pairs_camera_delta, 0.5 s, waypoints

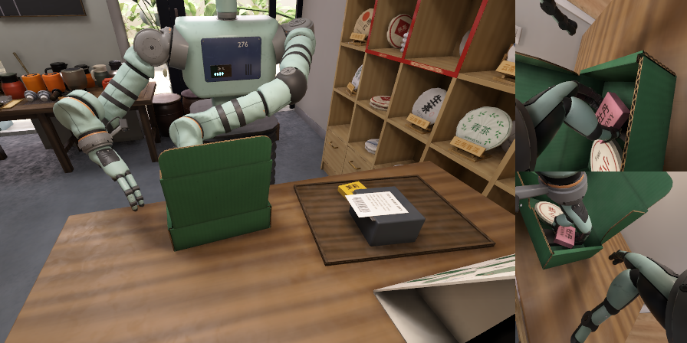R -301 53 603, 0 84 55, 69 39 -60, 81, tips 13 -31 88, 18 111 89, 3 111 91. L -143 102 645, 31 82 47, 20 -54 82, 43, tips 13 -7 104, 18 -62 105, 3 -62 105. Base. Camera 1336, 0 -83 -55

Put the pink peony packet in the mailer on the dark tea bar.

R: position x=+0 y=+0 z=+0 rotation rx=+0.0 ry=+0.1 rz=-0.1 index index_x=+0 index_y=+0 index_z=+0 middle middle_x=+0 middle_y=+0 middle_z=+0 | L: position x=+3 y=-39 z=-23 grip=+12 thumb thumb_x=+0 thumb_y=+7 thumb_z=+0 index index_x=+0 index_y=-10 index_z=+0 middle middle_x=+0 middle_y=-8 middle_z=+0 | base forward=+0 left=+0 turn_left=+0.0
